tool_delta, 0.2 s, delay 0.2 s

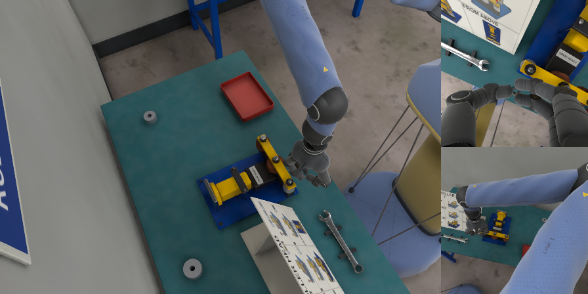R 176 1042 496, 0 100 0, -75 0 67, 2, tips 0 -15 157, 15 9 159, -15 11 159. Base. Camera 1182, -7 86 51, 100 8 0

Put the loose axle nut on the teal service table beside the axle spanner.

R483481500500500580498t500506497i500495497m500495497 B500500500
